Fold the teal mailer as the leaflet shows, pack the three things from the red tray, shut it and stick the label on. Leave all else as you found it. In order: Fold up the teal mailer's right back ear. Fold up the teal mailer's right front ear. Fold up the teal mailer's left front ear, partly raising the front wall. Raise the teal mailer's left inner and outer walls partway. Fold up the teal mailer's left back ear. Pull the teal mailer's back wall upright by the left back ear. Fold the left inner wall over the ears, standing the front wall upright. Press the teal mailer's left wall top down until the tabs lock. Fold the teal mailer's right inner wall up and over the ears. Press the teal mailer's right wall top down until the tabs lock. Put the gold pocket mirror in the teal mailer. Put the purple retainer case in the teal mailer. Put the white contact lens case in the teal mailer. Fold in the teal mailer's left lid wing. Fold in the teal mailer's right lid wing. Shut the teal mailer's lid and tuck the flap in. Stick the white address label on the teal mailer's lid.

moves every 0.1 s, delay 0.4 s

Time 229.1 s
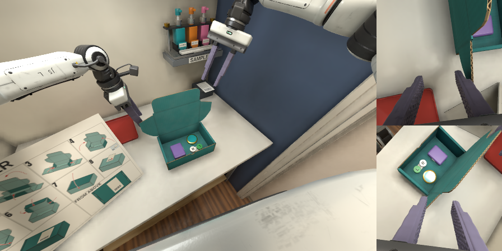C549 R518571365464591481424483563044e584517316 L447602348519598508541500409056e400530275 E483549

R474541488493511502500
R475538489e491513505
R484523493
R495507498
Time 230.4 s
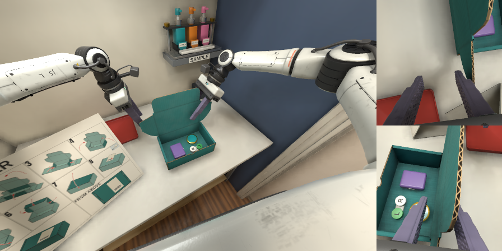C549 R500603357447581476459500591044e583531318 L447602348519598509541500409056e400530275 E483549

hold
R500500499500500501460 L501500499
R501500499500500501460 L501500498
R501500498500500500460 L501500498
R500500498 L501500498
R500500499500500500478 L501500497
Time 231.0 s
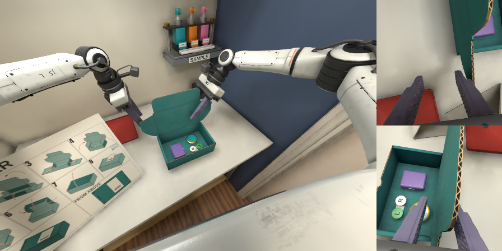C549 R500603357446581476459500591044e584531318 L447602348519598508540500409056e400530275 E483549

L501500496
L505500488
L509500480
L511499477501500498500
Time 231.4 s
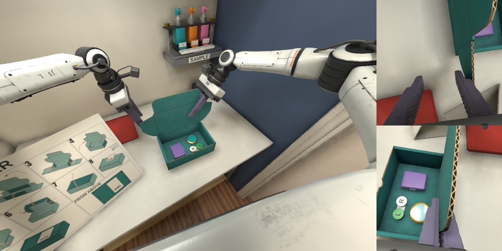C549 R500603357446581476459500591003e584531318 L447602346519598509541500409056e399530275 E483549

R500500502500502500500 L513499478501500496500
L517500483502500494500
L521501488502500492500
L524504495503501491500
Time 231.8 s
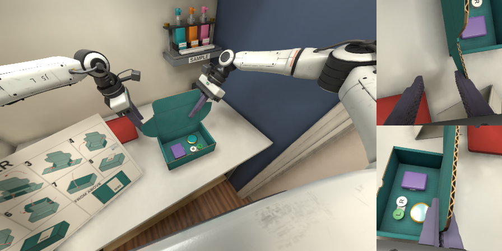C549 R500603356447581474457500590003e584531318 L451602339520598510541501409056e395529271 E483549

L526507502504501490500
L525506508504500489500
L524503512504500489474e501513502
L522502514505500489500e501511501
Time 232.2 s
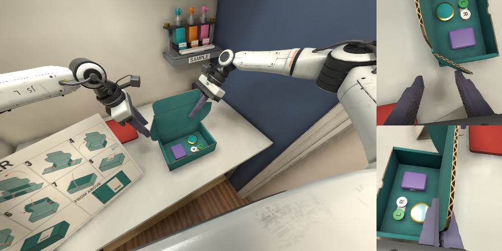C549 R500603356447581475457500590003e584531318 L459602334530594515541501409056e390531268 E483549

R499500499500500500500 L518503513505500489460
L513505512504500490460
L510505511504500491490
L509506507503500492494
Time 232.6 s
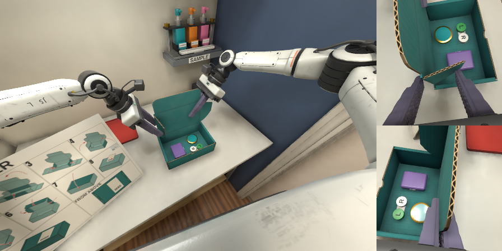C549 R500604357446581476459500591003e585531318 L470604339545587520541500409050e391537268 E483549

L505504505503500494494
L501503503502500497483
hold
hold
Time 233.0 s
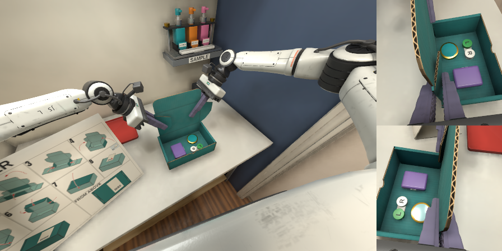C549 R500603357446581476459500591003e584531318 L474606343556579525541500409017e390544267 E483549

R501500500499500500540
R502499500500500500540
R507494503500501499540
R514488507501501497540
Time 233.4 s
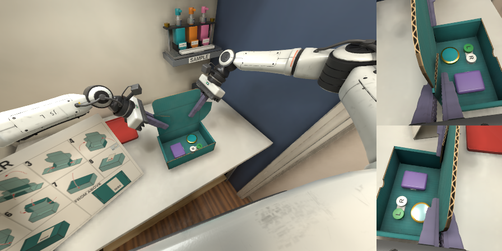C549 R500603357446581476459499591003e584531318 L474606344558577526540500408008e390545267 E483549

R525483512503500493526
R534478515505500488500
R538477517505500488500e503478495
R536479519504500490500e500482496
